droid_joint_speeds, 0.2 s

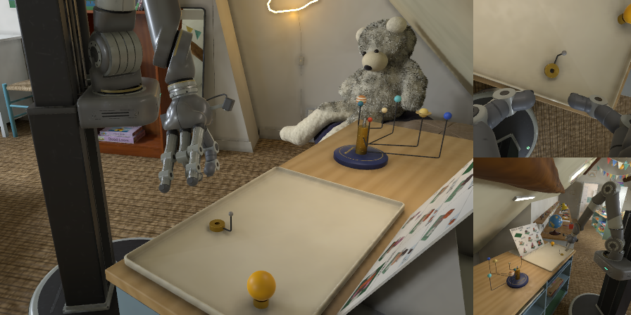R joints 52 11 -10 141 20 6 30, 274 -388 831, 19 -34 -92, -42 -87 24, 42, tips 0 -34 158, 30 124 157, 0 31 160, -30 122 159. Torso joints 656. Base. Camera 238 -1188 1207, 12 92 -38, 99 -13 0

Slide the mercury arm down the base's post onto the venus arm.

[-0.21, 0.32, -0.24, -0.35, -0.23, 0.44, 0.04, 0.72, 0.000, 0.000, 0.000, 0.000, 0.000, 0.000, 0.000, 0.000, 0.000, 0.000, 0.000, 0.000, 0.000, 0.000, 0.000, 0.00]
